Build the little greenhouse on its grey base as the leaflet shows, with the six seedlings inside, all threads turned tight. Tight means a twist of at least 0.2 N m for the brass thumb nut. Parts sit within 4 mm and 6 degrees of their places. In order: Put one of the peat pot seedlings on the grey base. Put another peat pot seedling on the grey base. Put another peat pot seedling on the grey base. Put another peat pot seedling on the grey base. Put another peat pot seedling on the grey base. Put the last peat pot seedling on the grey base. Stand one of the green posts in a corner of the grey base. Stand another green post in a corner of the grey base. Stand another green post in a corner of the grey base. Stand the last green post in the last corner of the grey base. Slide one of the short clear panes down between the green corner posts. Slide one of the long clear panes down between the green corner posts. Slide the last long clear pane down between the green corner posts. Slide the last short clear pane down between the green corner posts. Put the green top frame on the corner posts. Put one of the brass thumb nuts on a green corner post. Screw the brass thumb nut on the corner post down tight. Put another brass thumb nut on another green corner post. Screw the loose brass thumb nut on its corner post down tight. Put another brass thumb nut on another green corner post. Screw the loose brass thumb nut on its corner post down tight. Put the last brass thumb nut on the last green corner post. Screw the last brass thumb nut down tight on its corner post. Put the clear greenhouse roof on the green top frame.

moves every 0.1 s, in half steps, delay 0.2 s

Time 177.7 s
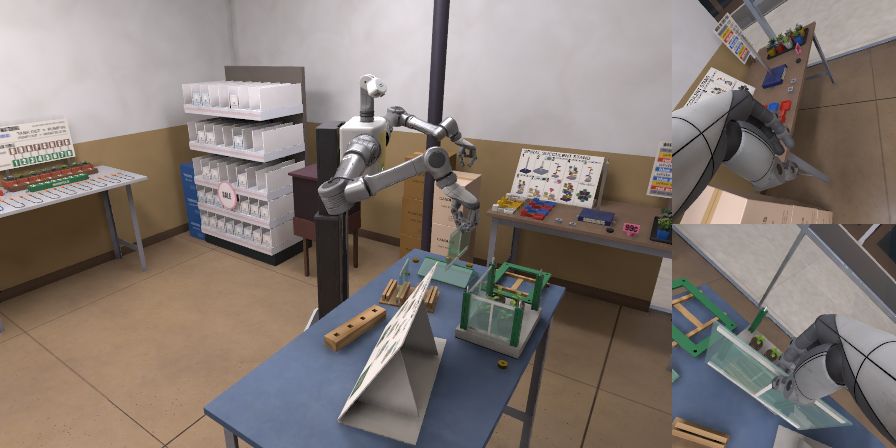C522 R607633573493600505588508453000t518546633i524560633m507559632r489543571e505613606 L674654845500600500400500502018t516466634i526432635m507432635r489456571e583598907

R590480432497510496500e600460487
R583482435497510496500
R585488436496510495500
R592496435496508495500
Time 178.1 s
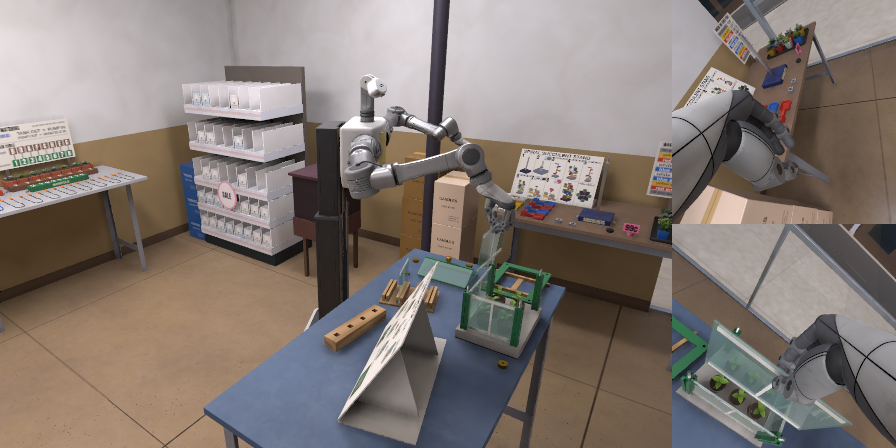C522 R626629558494600505584508446000t518546633i524560633m507559632r489543571e527603603 L674654845500600500400500502018t516466634i526432635m507432635r489456571e583598907

R589506443496508498500
R572516457496506500500
R547528475494504499500
R522536489
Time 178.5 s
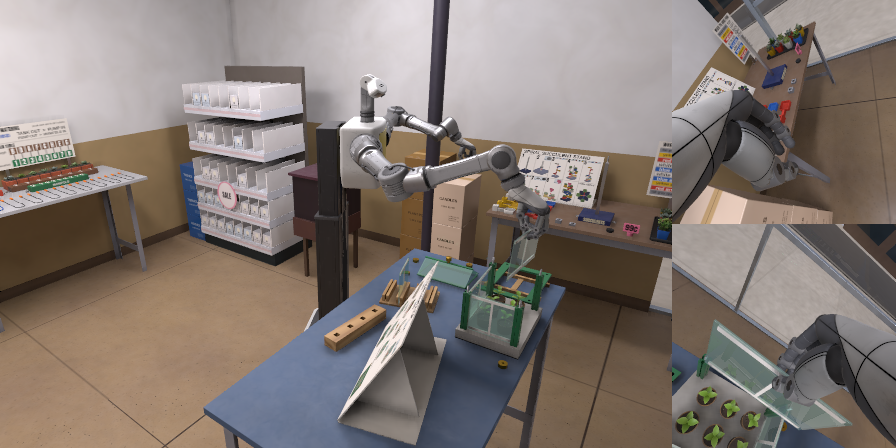C522 R641631547494600506581508442000t518546633i524560633m507559632r489543571e555605606 L674654845500600500400500502018t516466634i526432635m507432635r489456571e583598907

R505530498
R499516502
hold
hold
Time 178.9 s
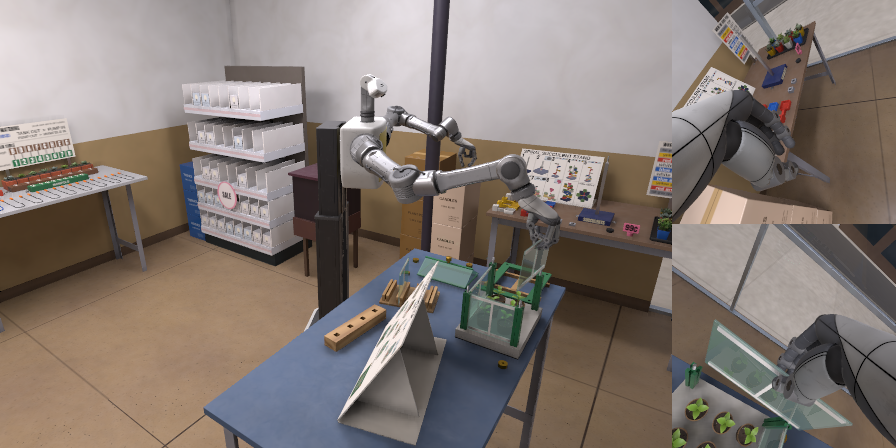C522 R644636545495600504581506441000t518546633i524560633m507559632r489543571e558608607 L674654845500600500400500502018t516466634i526432635m507432635r489456571e582597907

hold
hold
hold
R498496504
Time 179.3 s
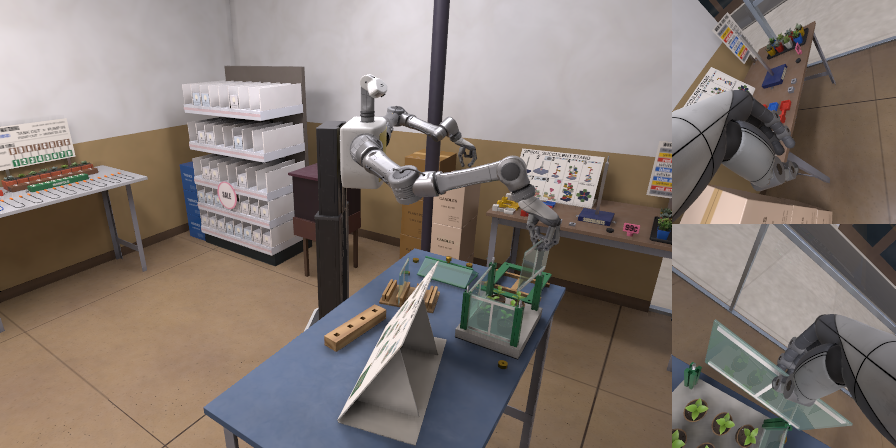C522 R645637545495600503581506441000t518546633i524560633m507559632r489543571e558609607 L674654845500600500400500502018t516466634i526432635m507432635r489456571e582598907

hold
R498496504
hold
R496496503
hold
R496500503502494496500
R495502502503488495500
R492502503504488493500
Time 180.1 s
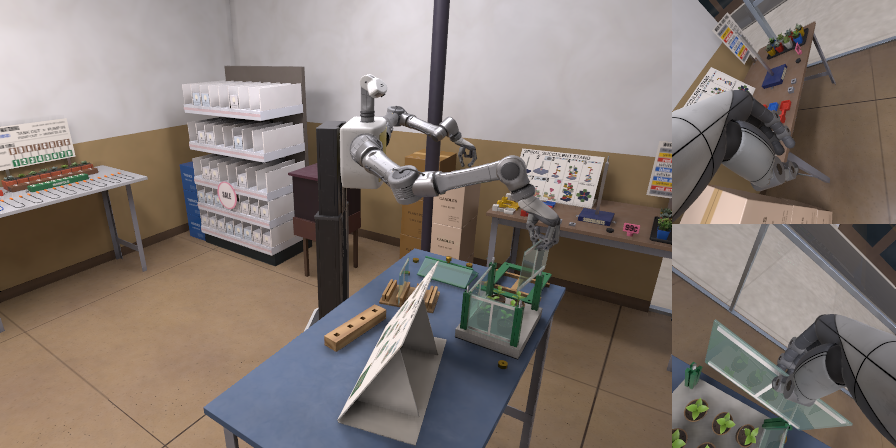C522 R645637546496600504582506443000t518546633i524560633m507559632r489543571e557609607 L674654845500600500400500502018t516466634i526432635m507432635r489456571e582598907

R494504503504488493500
R495514502503490495500
R496524503
R498528504
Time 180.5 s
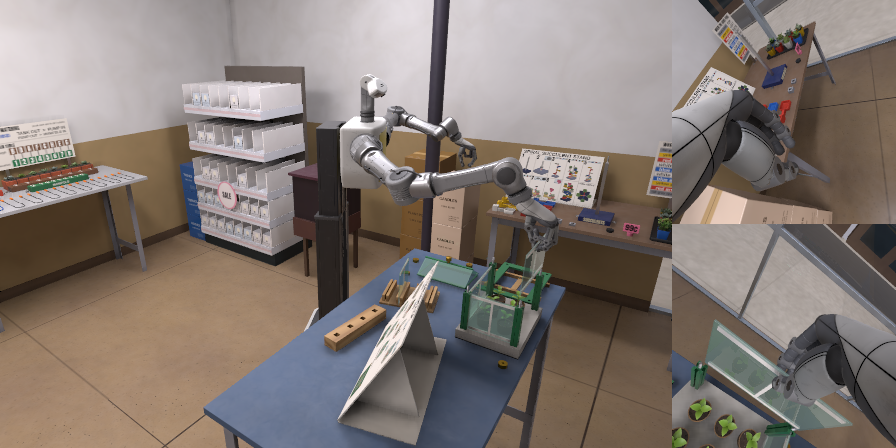C522 R644639546500600506587503451000t518546633i524560633m507559632r489543571e555610607 L674654845500600500400500502018t516466634i526432635m507432635r489456571e582598907

R499526502
R497514501
hold
hold
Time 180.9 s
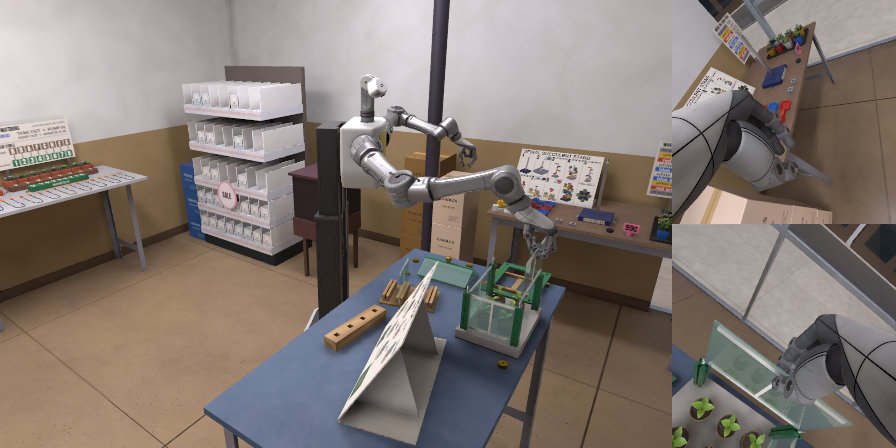C522 R644645546500600506587503451000t518546633i524560633m507559632r489543571e554613607 L674654845500600500400500502018t516466634i526432635m507432635r489456571e582598907

hold
R496498503
R496512503498500499500
R499522502
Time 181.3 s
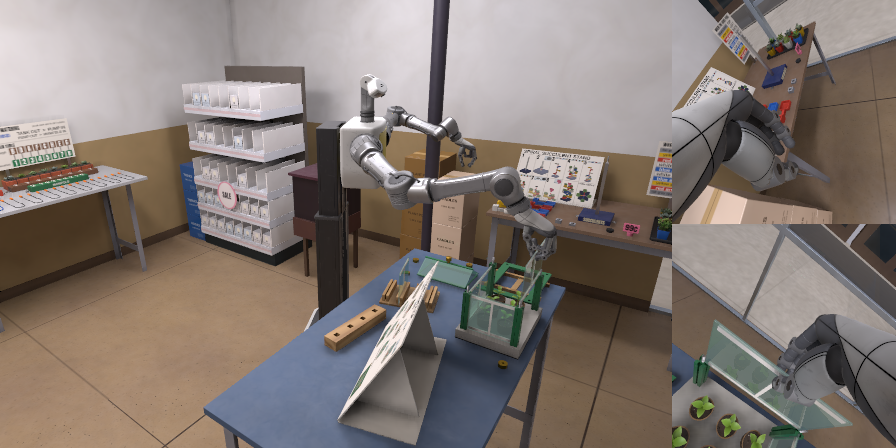C522 R644645546500600506587503451000t518546633i524560633m507559632r489543571e554613607 L674654845500600500400500502018t516466634i526432635m507432635r489456571e582598907

R499516502
hold
R496498503
hold
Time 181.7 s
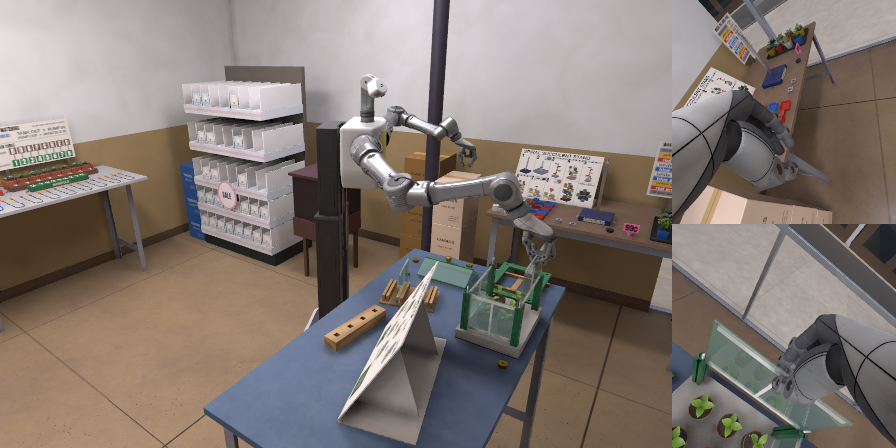C522 R644648546500600506587503451000t518546633i524560633m507559632r489543571e553615607 L674654845500600500400500502018t516466634i526432635m507432635r489456571e582598907

R498500504
R498522504500498500500
R499546502
R499564502
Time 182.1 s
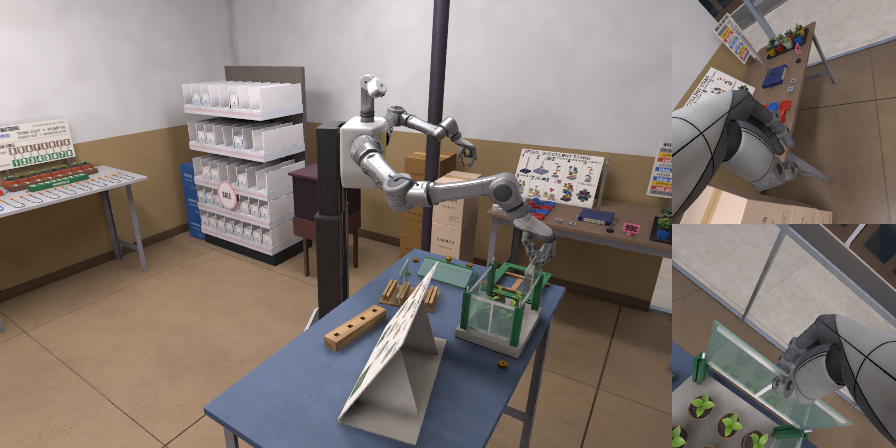C522 R644650546500600505587502451000t518546633i524560633m507559632r489543571e553616607 L674654845500600500400500502018t516466634i526432635m507432635r489456571e582598907

R497570501
R497570501
R498570504
R498562504498500499500
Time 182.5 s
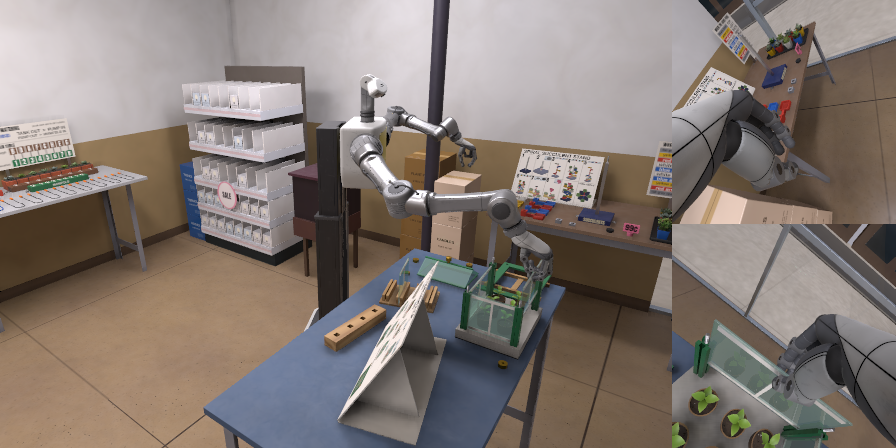C522 R644666546500600506587503452000t518546633i524560633m507559632r489543571e553623609 L674654845500600500400500502018t516466634i526432635m507432635r489456571e582598907

R497552501
R497528501
hold
hold
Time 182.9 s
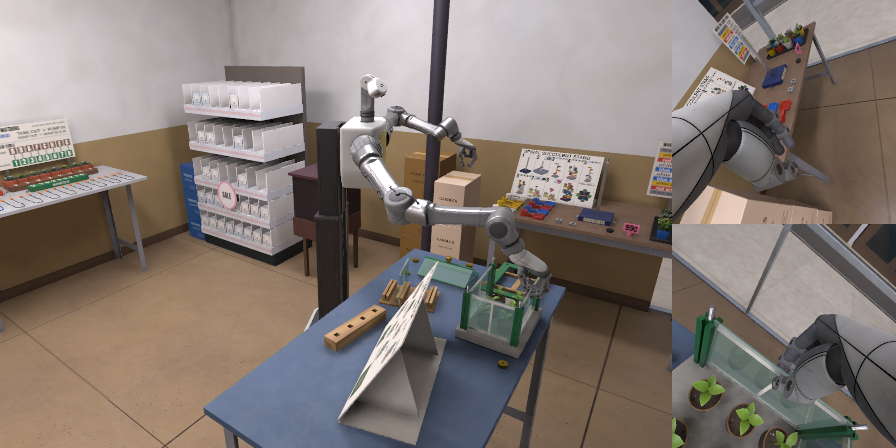C522 R644677546500600505587502452000t518546633i524560633m507559632r489543571e554628610 L674654845500600500400500502018t516466634i526432635m507432635r489456571e582598907

Rt504520491i499489495m499491495
Rt501507498i500496499m500497499
Rt500499500i500501500m500501500
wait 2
R497494501t500500499i500501500m500501500
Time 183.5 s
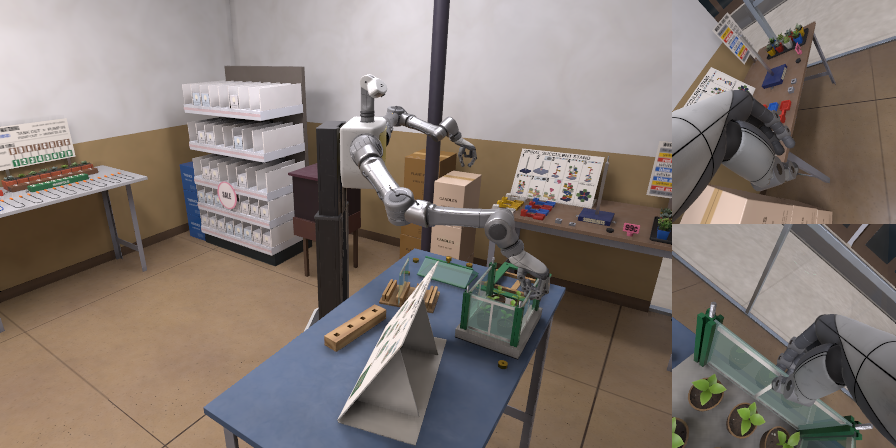C522 R644677546500600505587502452000t518544633i524562634m507560632r489543571e553628610 L674654845500600500400500502018t516466634i526432635m507432635r489456571e582598907

R497474501t500498500i500503500m500503500
R498452504t500497500i500504500m500504500
R498446504i500503500m500503500e499472493
R498452504t499493500i501503501m500503501
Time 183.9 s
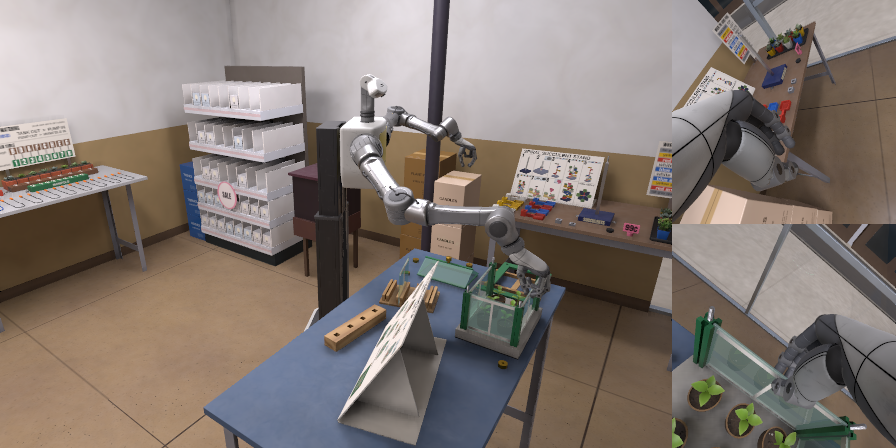C522 R644671546500600505587502452006t517542633i524565634m507563632r489543571e553626609 L674654845500600500400500502018t516466634i526432635m507432635r489456571e582598907

R499468502t499493501i501503501m500502502
Ri501502501m500502502
Rt499497501i501501501m500502502
Ri501499501
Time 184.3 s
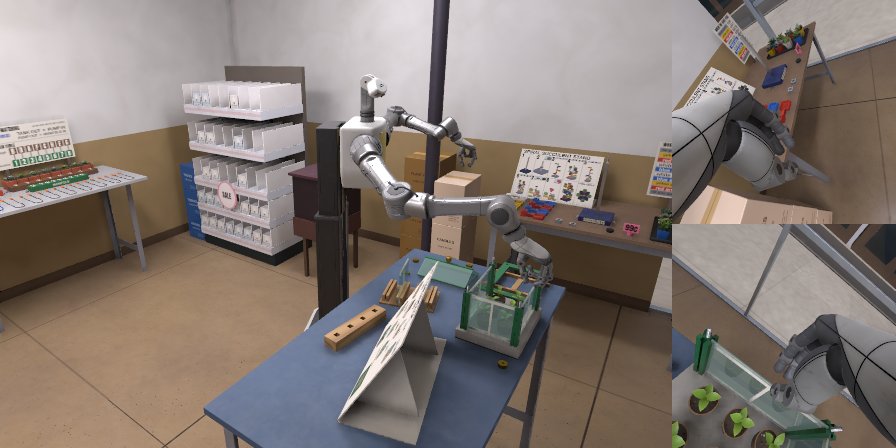C522 R644666546500600505587502452016t516535634i525568635m507566634r489543571e552623608 L674654845500600500400500502018t516466634i526432635m507432635r489456571e582598907

Rt500499500
R496496503i500499500m500501500
R496490503 L496492503
R497480501e506482501 L497480501e505488498
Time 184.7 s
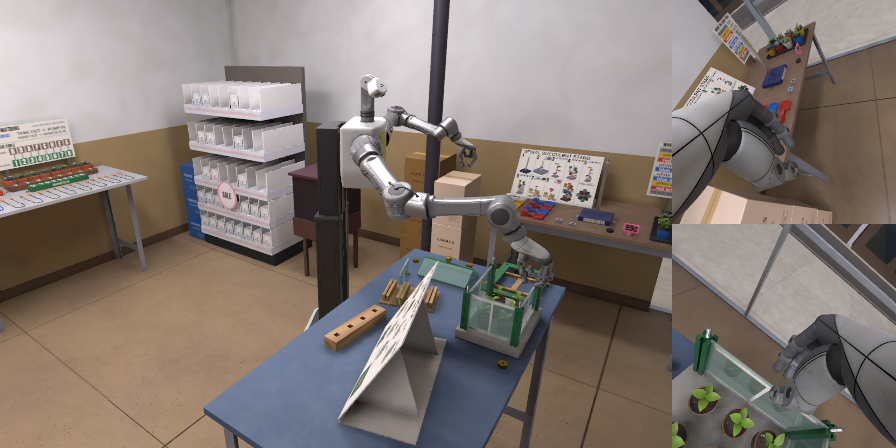C522 R644666546500600505587502452017t516534634i526567635m507567635r489543571e552623608 L674654845500600500400500502018t516466634i526432635m507432635r489456571e582598907

R497466501e508466502 L497466501e505476498
R497454501e506456501 L498454504e504464500
R496446503e506456501 L498448504e503456499
R498446504e506456501 L496448503e505456498
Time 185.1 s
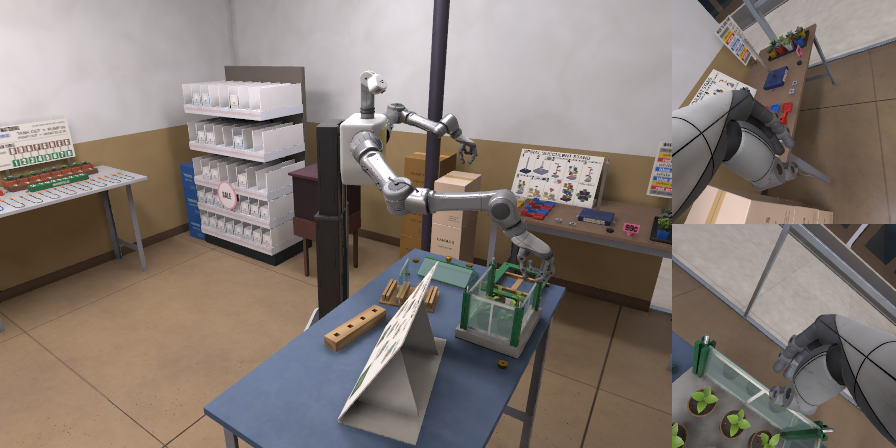C522 R644658546500600505587502452017t516534634i525567635m507568635r489543571e552616608 L674646845500600500400500502018t516466634i526432635m507432635r489456571e582591907

R499452502e506454501 L496452503e504460500
R499456502e506458501 L496456503e504464500
R497458501e506462501 L499460502e505466498
R496462503e506466501 L499464502e505470498
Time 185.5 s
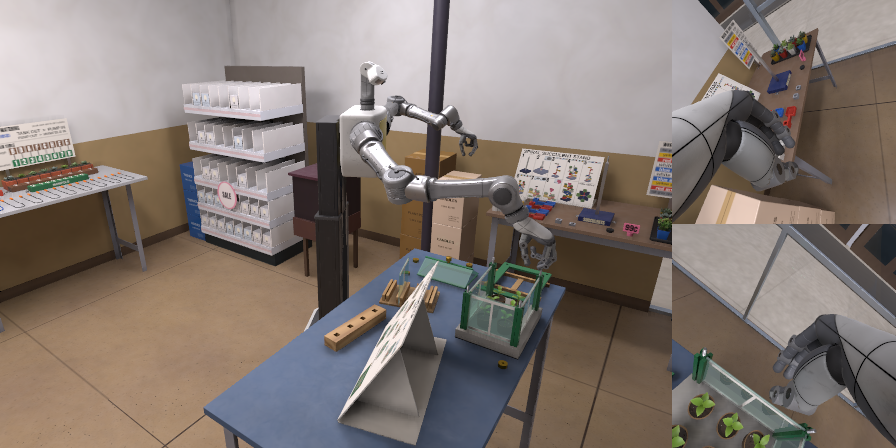C522 R644649546500600505587502452017t516534634i525567635m507568635r489543571e552606608 L674637845500600500400500502018t516466634i526432635m507432635r489456571e582581907

R498462504e506464501 L496462503e504470500
R498460504e508462502 L496460503e503468499
R497456501e508458502 L496458503e504466500
R497454501e508458502 L496456503e505464498
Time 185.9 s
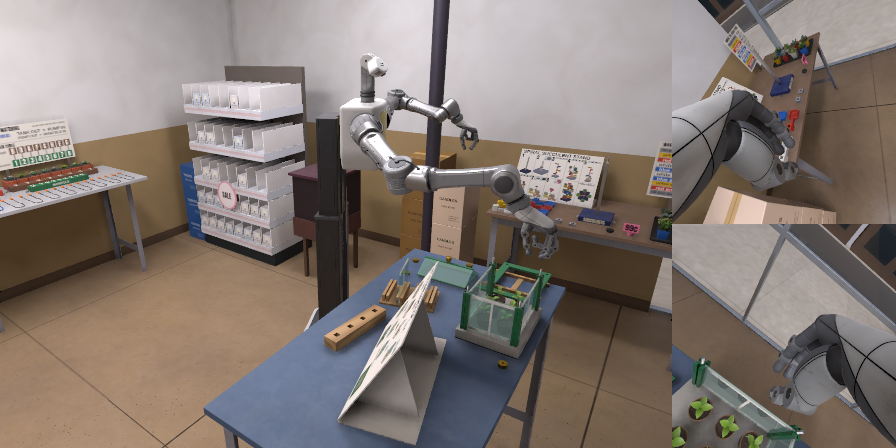C522 R644640546500600505587502452017t516534634i525567635m507568635r489543571e552598608 L674629845500600500400500502018t516466634i526432635m507432635r489456571e582573907

R497456501e506458501 L496458503e505464498
R498460504e506460501 L496460503e505466498
R498464504e507462504 L498466504e505472498
R496476503e507472504 L498478504e505484498
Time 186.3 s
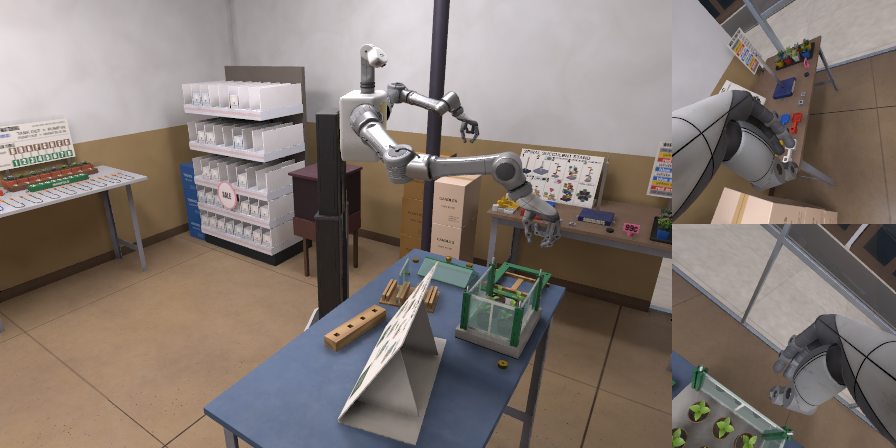C522 R644631546500600505587502452017t516534634i525567635m507568635r489543571e552589608 L674620845500600500400500502018t516466634i526432635m507432635r489456571e582564907

R497490501e506486501 Le507498499
Re506498501 L497498501
hold
hold
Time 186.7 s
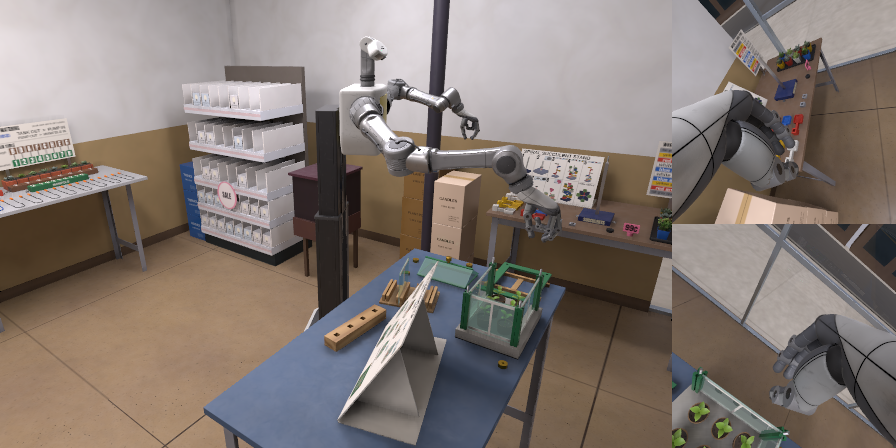C522 R644629546500600505587502452017t516534634i525567635m507568635r489543571e552585608 L674617845500600500400500502018t516466634i526432635m507432635r489456571e582561907

hold
hold
Re519524510
Re531542518
Re537544524
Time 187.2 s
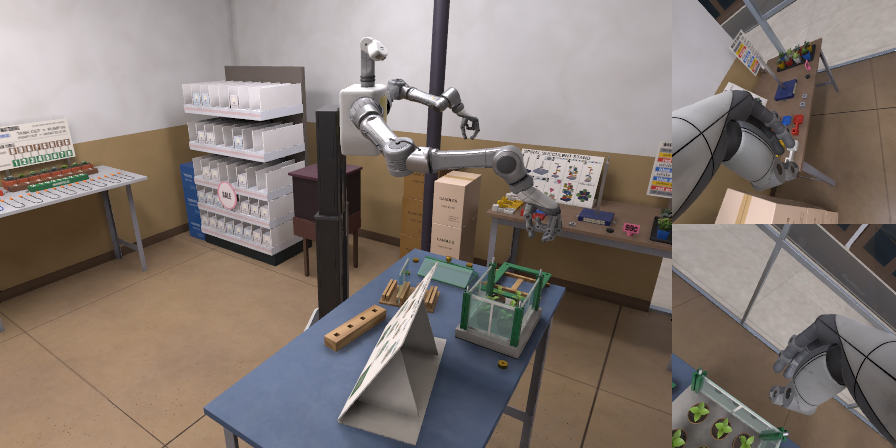C522 R644628546500600505588502452017t516534634i525567635m507568635r489543571e553587609 L674617845500600500400500502018t516466634i526432635m507432635r489456571e582561907

Re541540526
Re544536528
Re548530529
Re552522530
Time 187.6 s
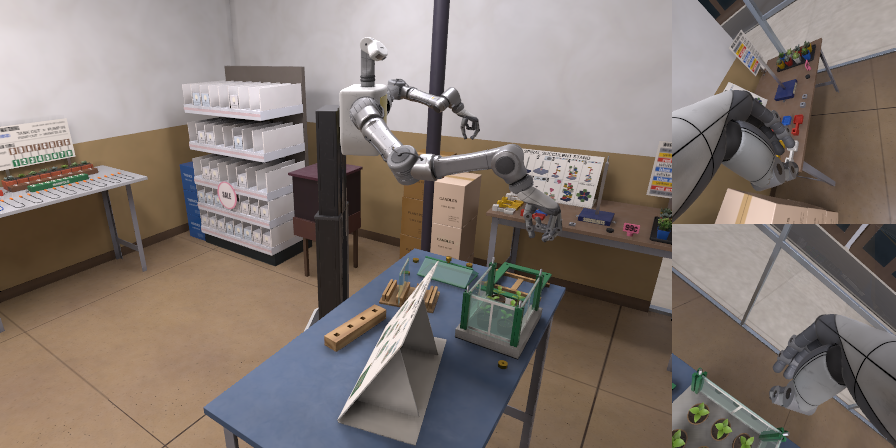C522 R644629545501600505587502452018t516534634i525567635m507568635r489543571e560596614 L674617845500600500400500502018t516466634i526432635m507432635r489456571e582561907

R498498504e547514527
Re528504515
hold
hold
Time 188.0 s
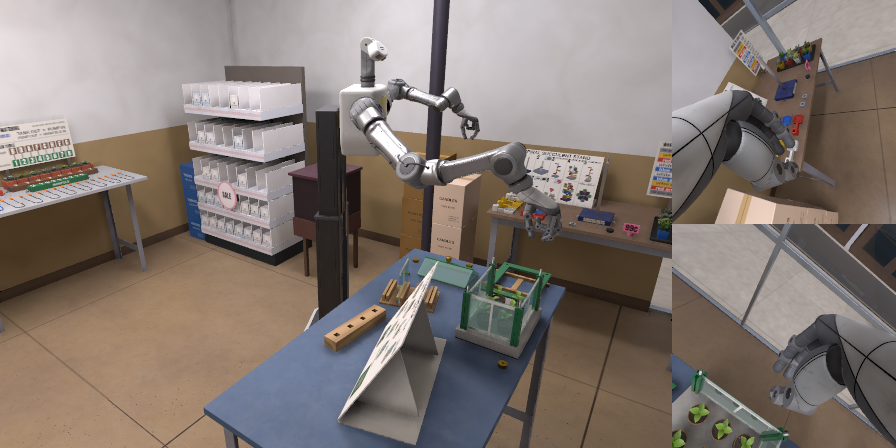C522 R644629546501600505587502452018t516534634i525567635m507568635r489543571e567600618 L674617845500600500400500502018t516466634i526432635m507432635r489456571e582561907

R495494504
R485484510
R469476520
R444484538499496502500
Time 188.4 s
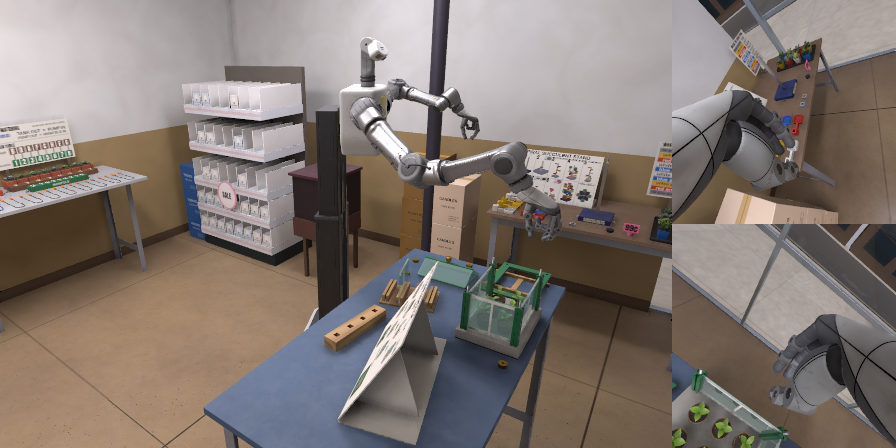C522 R643627546500600505587502451018t516534634i525567635m507568635r489543571e566601618 L674617845500600500400500502018t516466634i526432635m507432635r489456571e582561907

R420500553
R403516564501496503500
R396528570503494504500
R393536571503494504500
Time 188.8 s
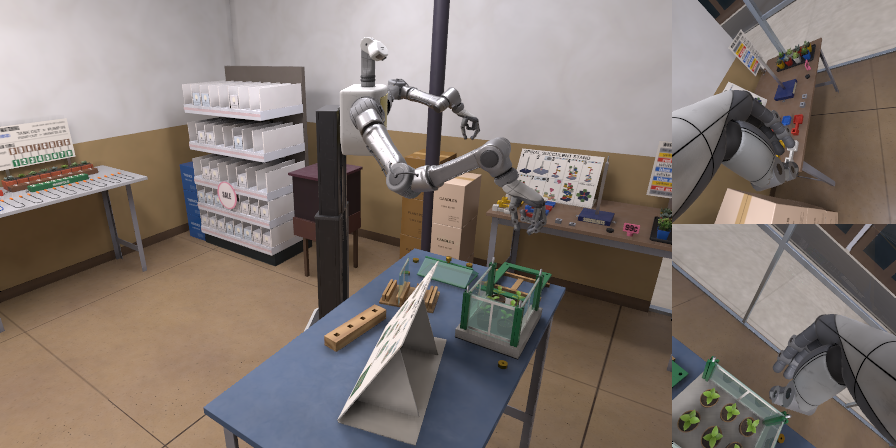C522 R631626555500600503588502453018t516534634i525567635m507568635r489543571e550615620 L674617845500600500400500502018t516466634i526432635m507432635r489456571e582561907

R394538569503494504500e412568540
R396540570503494504500
R396544570503494504500
R396546570503496504500
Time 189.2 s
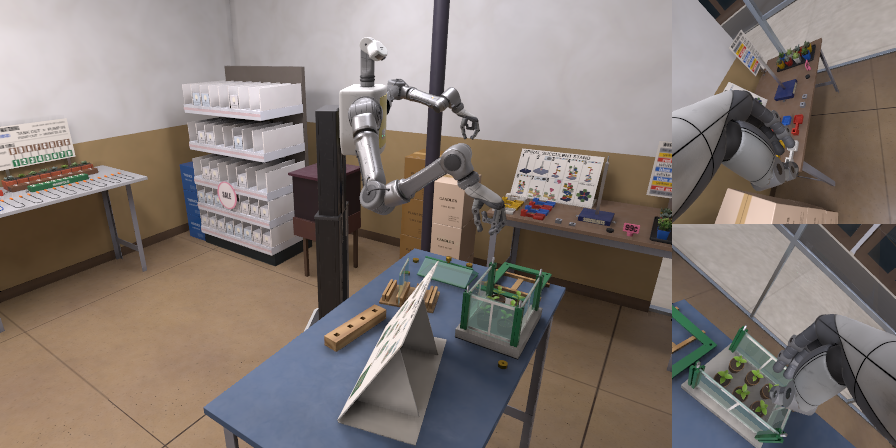C522 R606635572498600503590503457018t516534634i525567635m507568635r489543571e529631629 L674617845500600500400500502018t516466634i526432635m507432635r489456571e583561907

R396548570503496504500
R399552569503494504500
R400556565503494504500e416538578
R403564564503494504500e419536586
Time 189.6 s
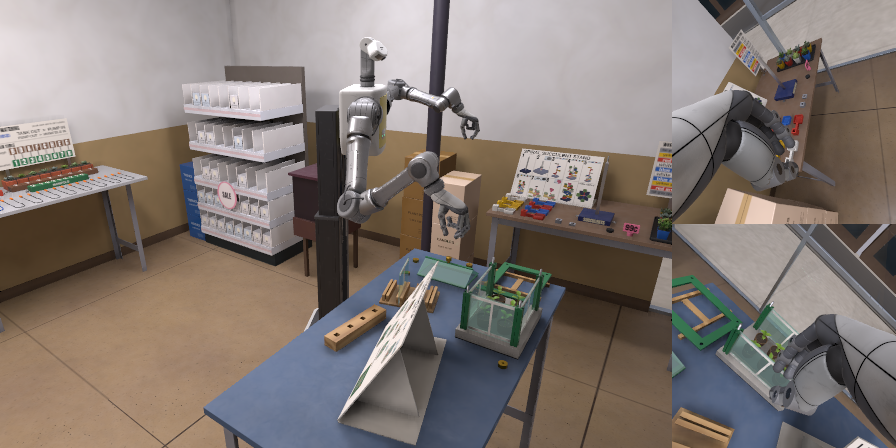C522 R586644585497600502591504459018t516534634i525567635m507568635r489543571e508641643 L674617845500600500400500502018t516466634i526432635m507432635r489456571e583561907

R409570561501496503500
R419578552501496503500
R432582544501496503500
R456574529
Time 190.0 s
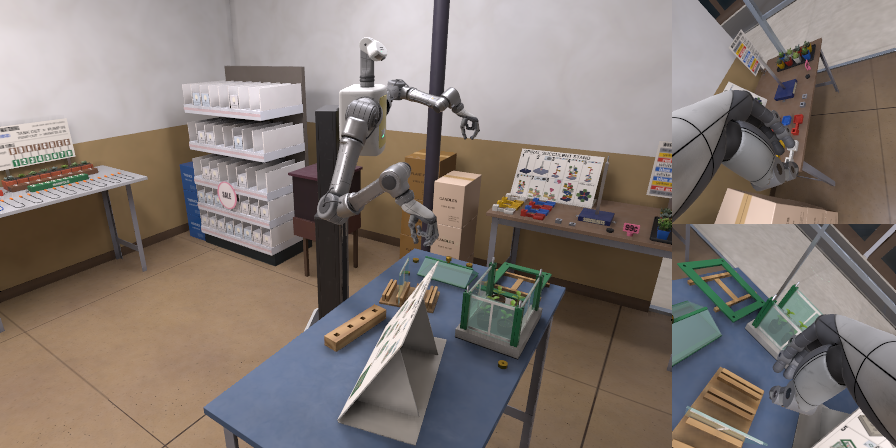C522 R566658598496600502593505463018t516534634i525567635m507568635r489543571e491648663 L674617845500600500400500502018t516466634i526432635m507432635r489456571e583561907

R477556513
R492530503
R497510501
hold
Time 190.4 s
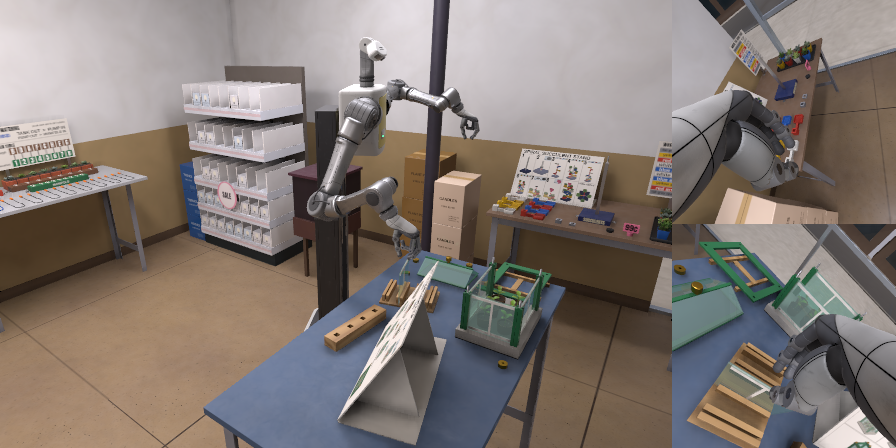C522 R559672604495600502593506464018t516534634i525567635m507568635r489543571e486650673 L674617845500600500400500502018t516466634i526432635m507432635r489456571e583562907

hold
hold
hold
R499500497
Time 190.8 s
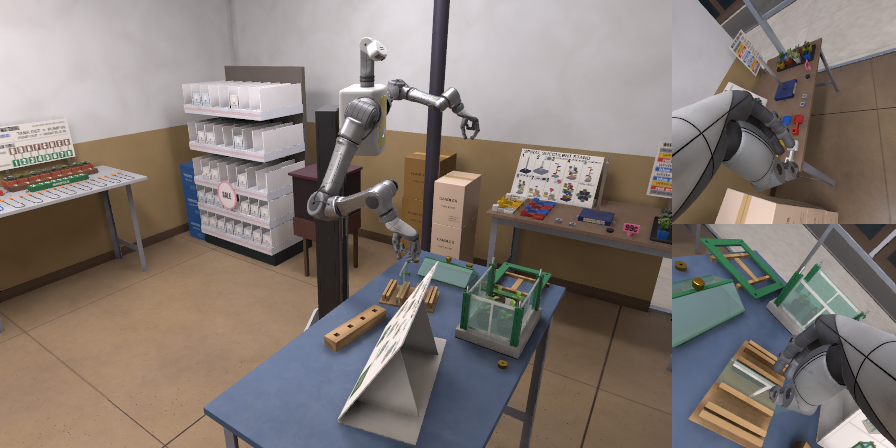C522 R558673604494600502593506464018t516534634i525567635m507568635r489543571e486650673 L674617845500600500400500502018t516466634i526432635m507432635r489456571e583561907

R500500496
hold
hold
hold
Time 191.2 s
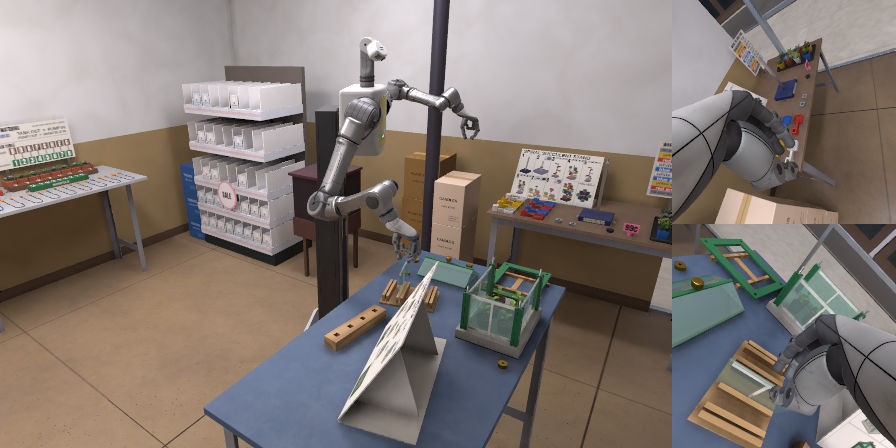C522 R559673603494600502593506464018t516534634i525567635m507568635r489543571e486649672 L674617845500600500400500502018t516466634i526432635m507432635r489456571e583561907

R497522501e508506511
R499542502e510510519
R500548500e509510518
R498542499500498500500e506506514
R497524501
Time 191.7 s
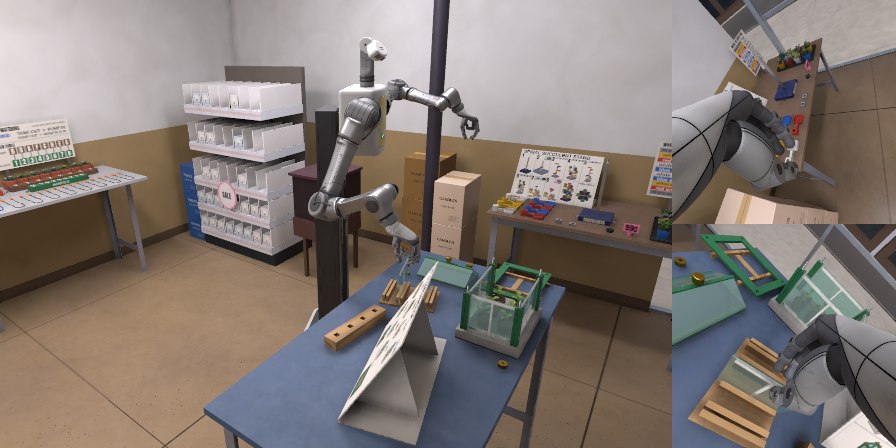C522 R559680603494600502593506464018t516534634i525567635m507568635r489543571e488651676 L674617845500600500400500502018t516466634i526432635m507432635r489456571e583561907

hold
R497500501
hold
Rt501507500i500493500m500493500
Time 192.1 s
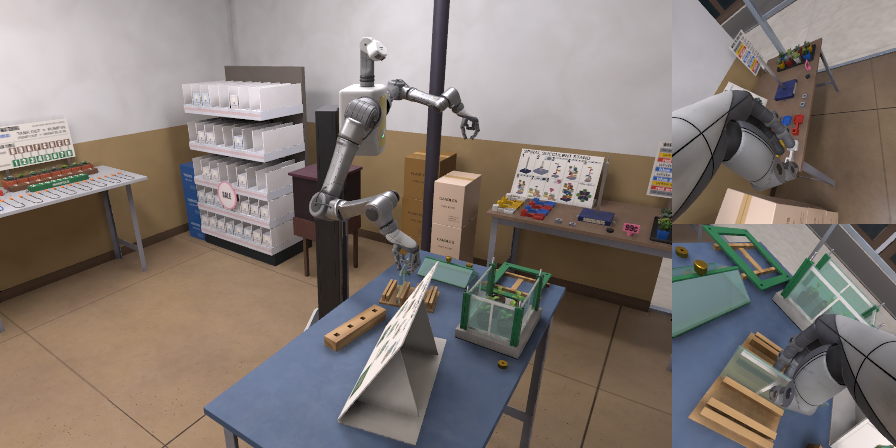C522 R559683604494600502593506465018t516534634i525567635m507568635r489543571e488651677 L674617845500600500400500502018t516466634i526432635m507432635r489456571e583561907

Rt504522495i498486495m499487494
Rt504523494i498486495m499487493
Rt503518494i498488495m499487493
Rt505526488i498487494m499488492
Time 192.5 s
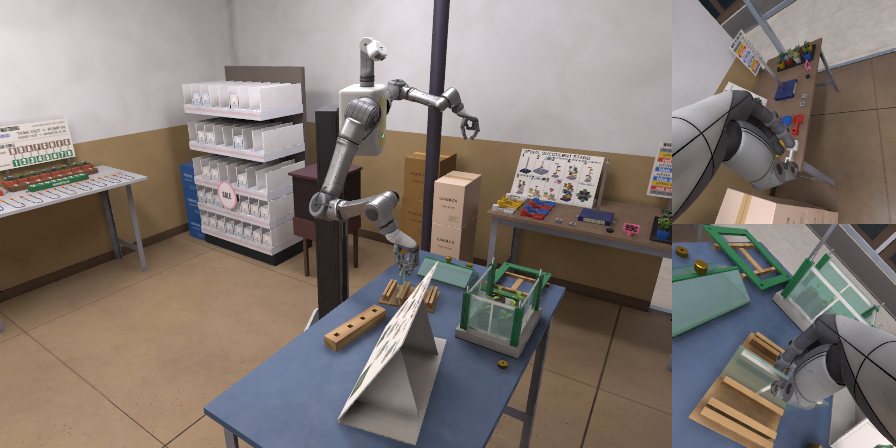C522 R559683604494600502593506465000t518545633i525559633m506559632r489543571e488651677 L674617845500600500400500502018t516466634i526432635m507432635r489456571e583561907

Rt506527487
hold
hold
Rm502488493
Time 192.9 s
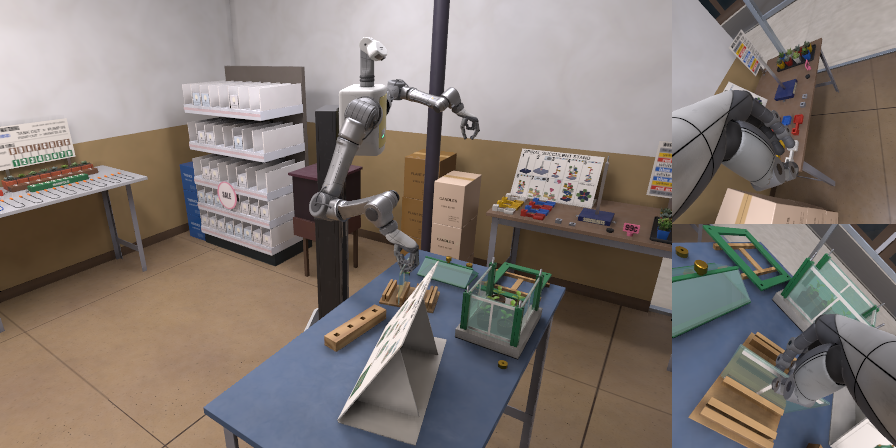C522 R559683604494600502593506465000t518545633i525559633m504558631r489543571e488651677 L674617845500600500400500502018t516466634i526432635m507432635r489456571e583561907

hold
hold
R498482499
R498466499
R498456499
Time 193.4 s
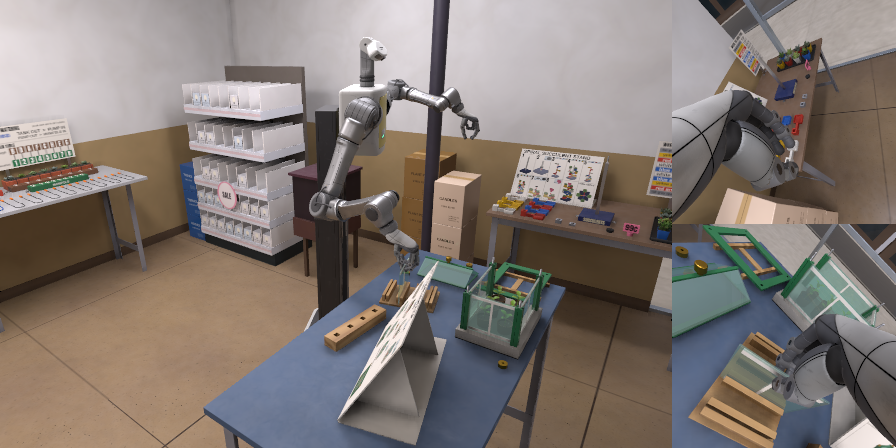C522 R559683604494600502593506465000t518545633i525559633m509559631r489543571e488651676 L674617845500600500400500502018t516466634i526432635m507432635r489456571e583561907

R498450499
R498432499
R498420499e499488463
R497428501
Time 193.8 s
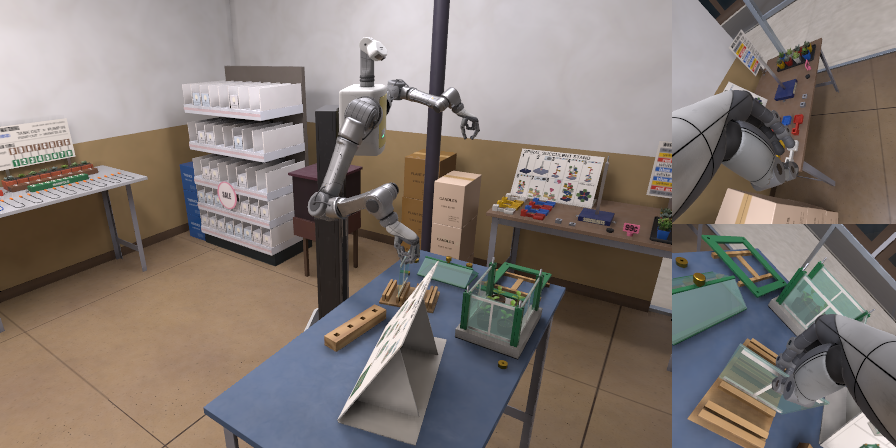C522 R559670603494600502593506465000t518545633i525559633m509558631r489543571e486649671 L674617845500600500400500502018t516466634i526432635m507432635r489456571e583561907

R498446499
R498470499
hold
hold
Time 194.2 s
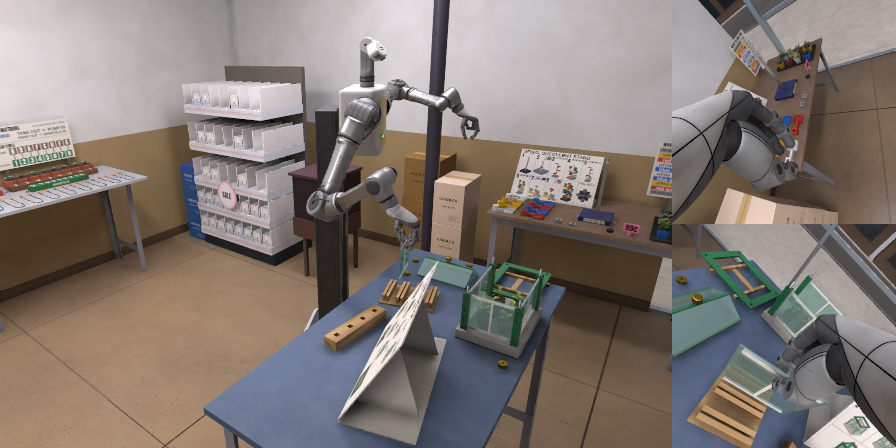C522 R559658603494600502593506465000t518545633i525559633m509558631r489543571e486647666 L674617845500600500400500502018t516466634i526432635m507432635r489456571e583561907

hold
B499497500
B497490500
B494479501
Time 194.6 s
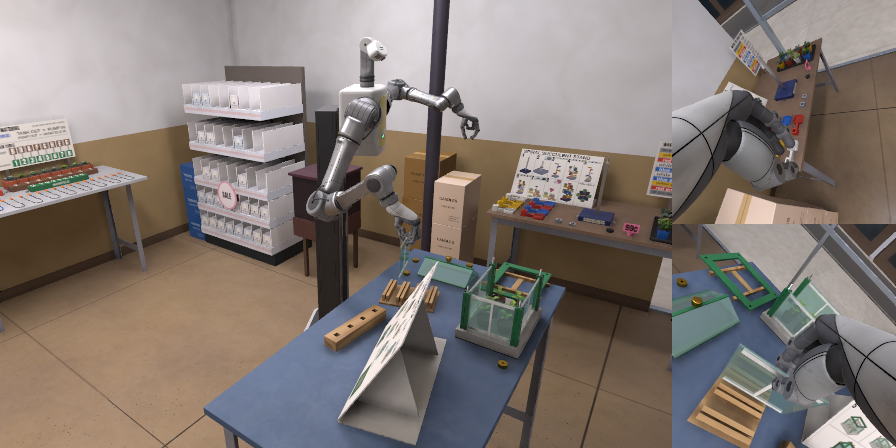C522 R559658603494600502593506465000t518545633i525559633m509558631r489543571e486647665 L674617845500600500400500502018t516466634i526432635m507432635r489456571e583561907

B491468501
B488458500
B486450500
B484443501
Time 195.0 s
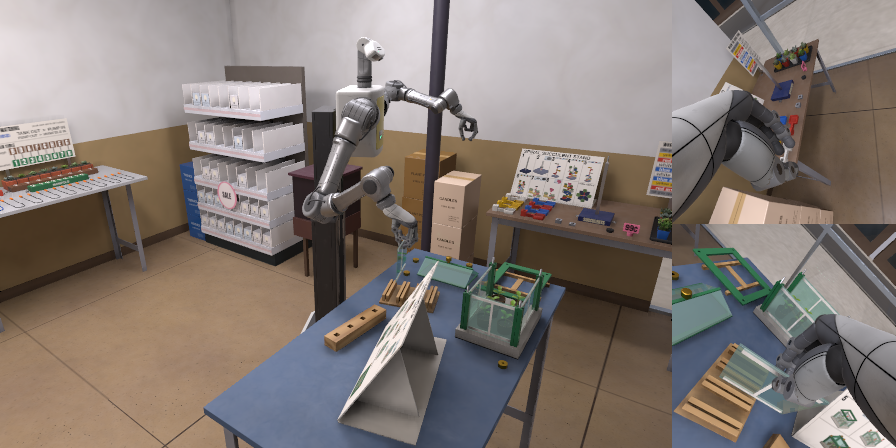C522 R553658592494600502593506465000t518545633i525559633m509558631r489543571e480647653 L667617834500600499400500502018t516466634i526432635m507432635r489456571e576561895

B483439501
B482437501
B482438501
B483440501
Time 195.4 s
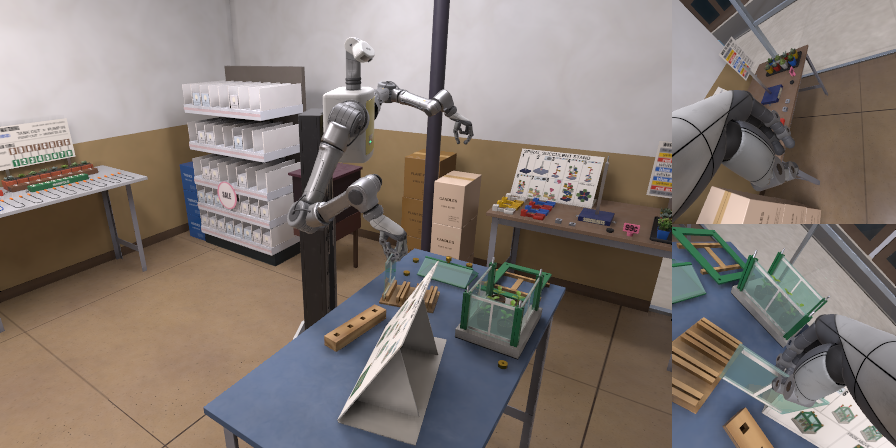C522 R539659564494600502594506465000t518545633i525559633m509558631r489543571e467647629 L653617807500600500400500502018t516466634i526432635m507432635r489456571e563561872

B484444501
B486450501
B488458500
B491468500
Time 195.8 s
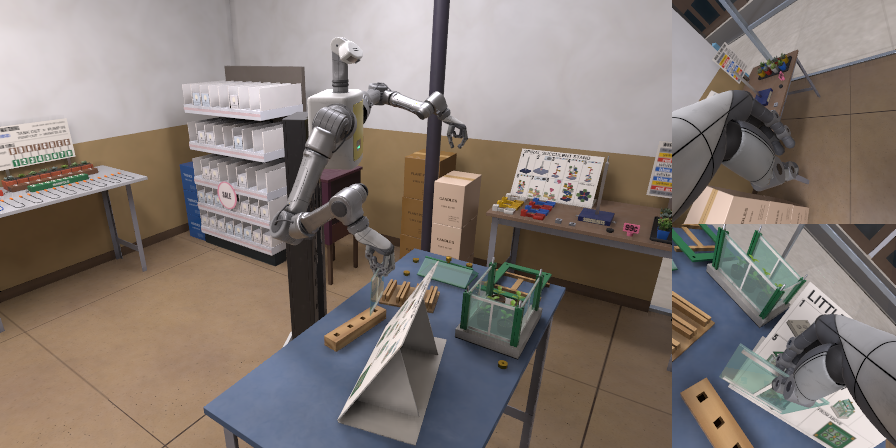C522 R527659543494600503594506466000t518545633i525559633m509558631r489543571e456647607 L641617785500600500400500501018t516466634i526432635m507432635r489456571e551562849

B494479500
B497490500
hold
hold
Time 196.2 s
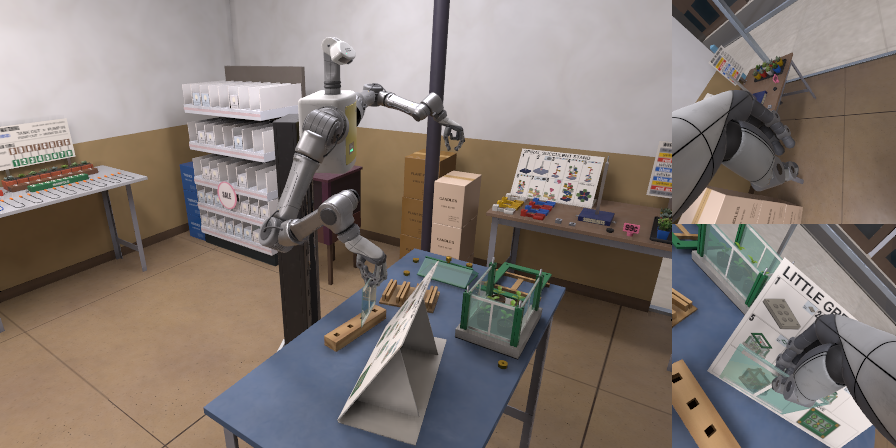C522 R523659535494600503594506465000t518545633i525559633m509558631r489543571e451647598 L637616778500600500400500501018t516466634i526432635m507432635r489456571e546561840

hold
hold
hold
hold
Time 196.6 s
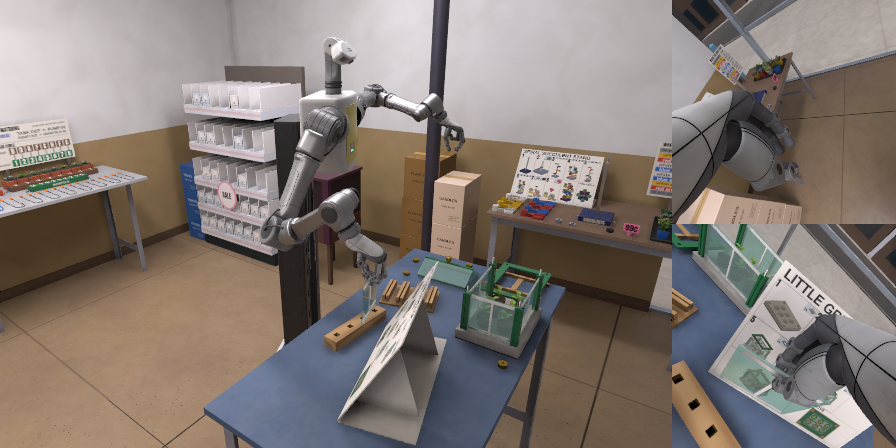C522 R524658536494600502594506465000t518545633i525559633m509558631r489543571e451647598 L637617779500600500400500501018t516466634i526432635m507432635r489456571e546561840

hold
hold
R499472502
R497442501
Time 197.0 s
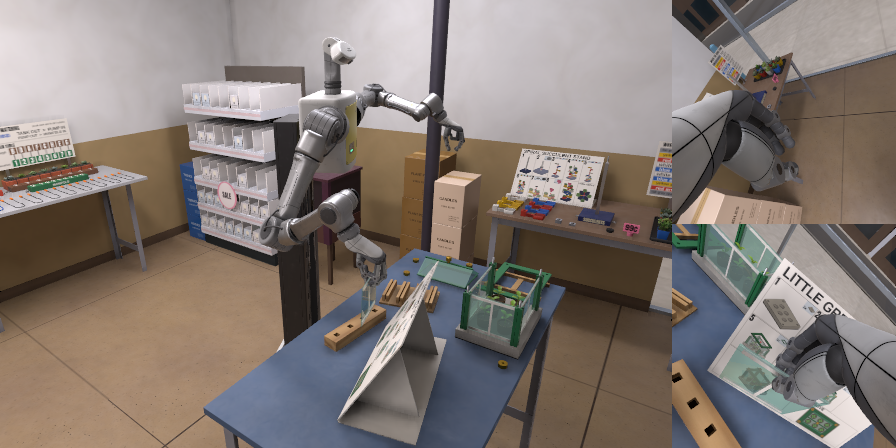C522 R524659536494600502594506465000t518545633i525559633m509558631r489543571e451647598 L637617779500600500400500501018t516466634i526432635m507432635r489456571e546561840

R496410498e489466443
R501390498e468436418
R512382504500496500500e457408401
R526384511500490500500e463392395
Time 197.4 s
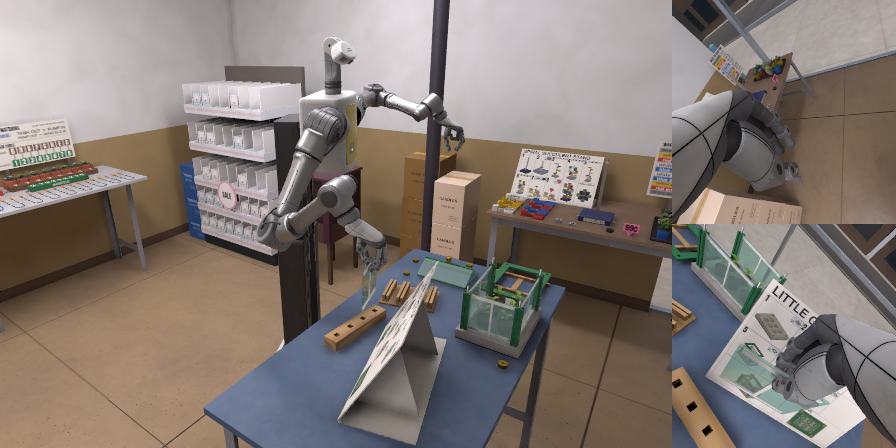C522 R525638536494600502594506466000t518545633i525559633m509558631r489543571e447639586 L637617779500600500400500501018t516466634i526432635m507432635r489456571e546561840

R551396520503484499500e500406401
R574410527503478499500e525412405
R593430533501472498500e543414410
R606448539501466498500
